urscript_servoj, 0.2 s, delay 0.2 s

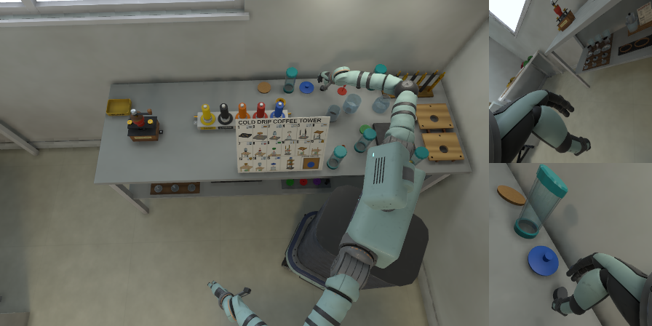R joints 8 89 -19 85 71 -52 72, 452 -633 64, 0 1 -100, 74 -67 0, 44, tips 13 11 105, 17 67 105, 3 68 105. L joints 9 89 -32 98 81 -24 18, 434 491 -2, -1 0 -100, -99 13 1, 51, tips 13 -8 105, 18 -71 106, 4 -71 105. Torso joints 207. Base. Camera 317 466 1419, 19 -35 -92, -88 -47 -1
servoj([0.1464, 1.5543, -0.3270, 1.4871, 1.2449, -0.9027, 1.2569]) # right
rq_move(116) # right
set_thumb([0.013, 0.011, 0.105]) # right
set_index([0.017, 0.067, 0.105]) # right
set_middle([0.003, 0.068, 0.105]) # right
servoj([0.1542, 1.5513, -0.5659, 1.7017, 1.4129, -0.4130, 0.3087]) # left
rq_move(94) # left
set_thumb([0.013, -0.008, 0.105]) # left
set_index([0.018, -0.071, 0.106]) # left
set_middle([0.004, -0.071, 0.105]) # left
set_torso([0.207])
set_base([0.000, 0.000, 0.0000])

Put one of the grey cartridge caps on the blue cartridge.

servoj([0.1729, 1.5037, -0.3449, 1.3807, 1.2332, -0.8723, 1.1939]) # right
rq_move(115) # right
set_index([0.017, 0.068, 0.105]) # right
servoj([0.1538, 1.5516, -0.5665, 1.7005, 1.4158, -0.4118, 0.3052]) # left
set_index([0.018, -0.072, 0.106]) # left
